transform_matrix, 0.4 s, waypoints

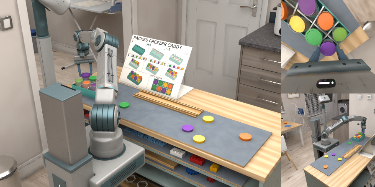R 434 522 98, 1 -1 -100, -76 65 -1, 53. Base. Camera -840 -947 910, 69 57 -44, 63 -78 -2
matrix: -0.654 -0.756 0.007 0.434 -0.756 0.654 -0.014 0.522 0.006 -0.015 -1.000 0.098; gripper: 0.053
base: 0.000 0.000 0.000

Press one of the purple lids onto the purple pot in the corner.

matrix: -0.654 -0.756 0.007 0.434 -0.756 0.654 -0.015 0.522 0.006 -0.015 -1.000 0.091; gripper: 0.068
